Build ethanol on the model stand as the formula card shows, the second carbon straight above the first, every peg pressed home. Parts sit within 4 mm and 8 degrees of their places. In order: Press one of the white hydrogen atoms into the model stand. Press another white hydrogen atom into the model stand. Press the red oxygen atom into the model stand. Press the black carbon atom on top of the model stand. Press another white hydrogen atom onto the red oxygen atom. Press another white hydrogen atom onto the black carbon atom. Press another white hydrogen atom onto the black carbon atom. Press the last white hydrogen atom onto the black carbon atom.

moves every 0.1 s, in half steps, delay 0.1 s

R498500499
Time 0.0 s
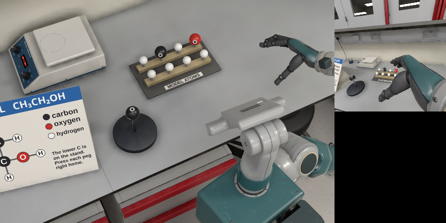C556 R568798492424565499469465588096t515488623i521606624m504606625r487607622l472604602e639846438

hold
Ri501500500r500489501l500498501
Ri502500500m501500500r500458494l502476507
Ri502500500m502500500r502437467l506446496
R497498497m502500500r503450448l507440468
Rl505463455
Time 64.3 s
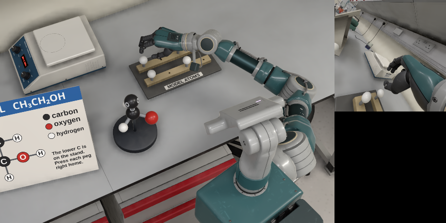C556 R475848544441579520423438516038t515521624i524574625m506574625r490540566l479539559e592836489

R494542537491524505500
R495534526494520504500
R496520514497514503500
R499508506
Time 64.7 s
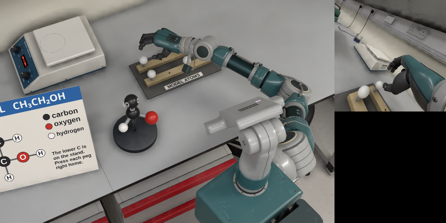C556 R474855550442578524428437530042t515518625i524576625m506575625r490540566l479539559e589838488

hold
hold
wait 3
R499498493
hold
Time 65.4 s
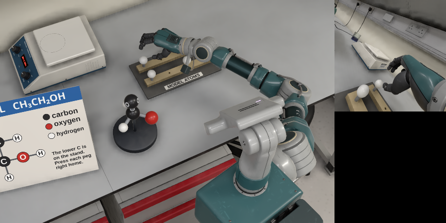C556 R474855551442578524428437530042t515518625i524576625m506575625r490540566l479539559e589838488

hold
hold
R493522501
R484546506
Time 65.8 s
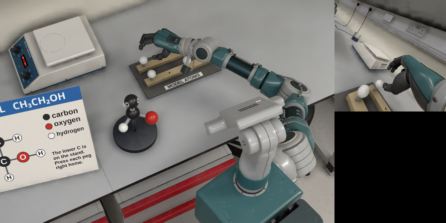C556 R474856551442578524428437530042t515518625i524576625m506575625r490540566l479539559e589839488

R480558504
R483548503t500504500i500497500m500497500
R490536502t500506500i500495500m500495500
R493524501t500506500i500495500m500495500
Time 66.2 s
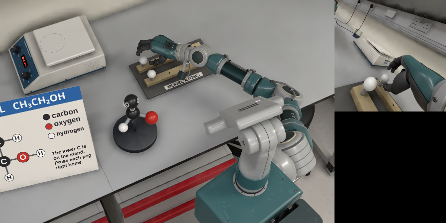C556 R470867552442578524428437530036t515522625i524573625m506572625r490540566l479539559e583844486

R496510498t500505500i500495500m500495500
Rt500505500i500495500m500495500
R500498496t500505500i500495500m500495500
Rt500505500i500495500m500495500
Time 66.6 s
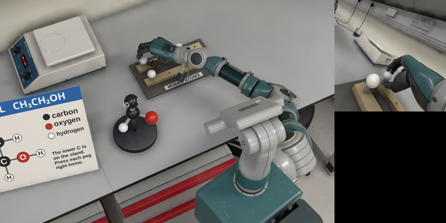C556 R470869552442578524428437530025t515527625i524567626m506566626r490540566l479539559e582845485

Rt500500499i500500499m500494500
Rt500505498i500498499m500498499
Rt500510497i499496499m500497498r500500498l500500498
R500498496r500500497l500500497
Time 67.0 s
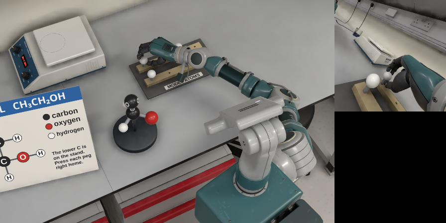C556 R470869552442578524428437530023t515528624i524567625m506565626r490540566l479539559e582845485

R500490496r500500497
R499480497t501508498r500500497l501501497
R499466497r500500497
R500456496r500500497l501501498e509472515
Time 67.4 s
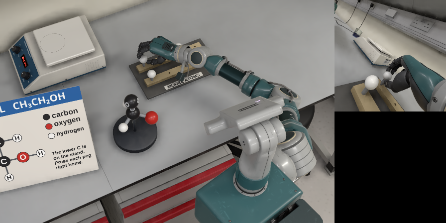C556 R470866553442578524428437530022t515529624i524567625m506565625r490540562l479540555e582844486

R500446496r500500497l500500498
R500444496
R498462495i500495499r500501498l500500498
R500482496
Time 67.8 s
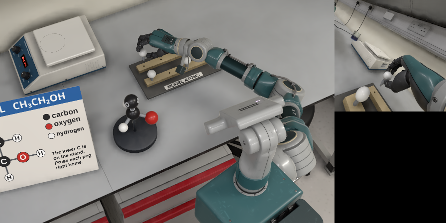C556 R470856553442578524428437530022t515529624i524567625m506565625r490540559l479540553e584838489

hold
Rr500501499l500501499
hold
R499486493494498495500
R501466492483498488500t501507499i499496499r499501499l500501500
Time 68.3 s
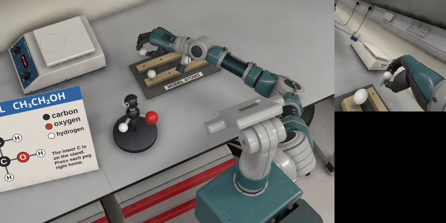C556 R470856552443579523427439531022t515528624i524567625m506565625r490542557l478541551e584837489

R506450487471498482500
R510452478460502477500
R514464469454508475500
R517480462450514475500
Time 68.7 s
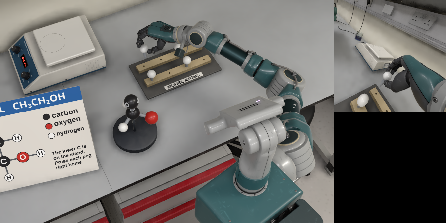C556 R472848548455589502421459545022t515528625i524567625m506565625r490542557l478542551e583828494

R520494456447518476500
R521504453446522478500
R520512450447524481500
R519520449446524482500
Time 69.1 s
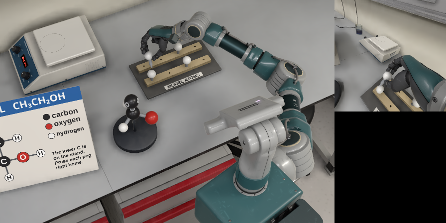C556 R477848539467591475425491566022t515528625i524567625m506565625r490542557l478542551e583824495

R519524449446524482500
R517526448448524483500
R517528448448524483500e500500500
R516530450448526483500e500502500
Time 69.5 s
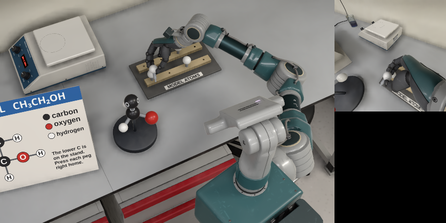C556 R481853528470580449439525575022t515528625i524567625m506565625r490542557l478542551e584824495

R514532454446526482500
R512534453446524482500
R511532452447522485500
R509532451447522485500
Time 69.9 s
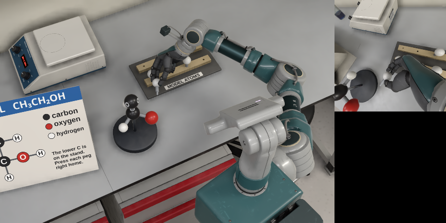C556 R483859518467561428456558569022t515528625i524567625m506565625r490542557l478542551e583827494

R508530453446520482500
R504530456446520482500
R501528459448518483500
R502526461454514486500
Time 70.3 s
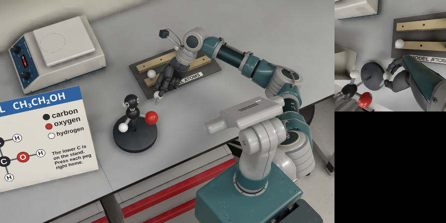C556 R484865509461536415473584548022t515528625i524567625m506565625r490542557l478542551e582831493

R500520467460510486500
R500516471466508489500
R499512478473506492500
R499508482479504493500
